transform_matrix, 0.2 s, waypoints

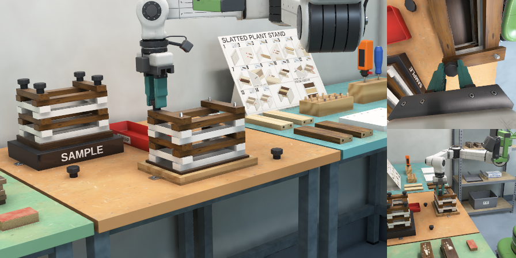R 809 121 976, 0 0 -100, -100 -8 0, 28. Base. Camera -577 856 1280, 83 -50 -23, -52 -85 -3
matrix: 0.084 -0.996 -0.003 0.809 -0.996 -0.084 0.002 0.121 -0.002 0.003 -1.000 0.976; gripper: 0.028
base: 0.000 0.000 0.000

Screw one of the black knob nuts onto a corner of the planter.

matrix: -0.326 -0.945 -0.002 0.809 -0.945 0.326 0.003 0.120 -0.002 0.003 -1.000 0.977; gripper: 0.038
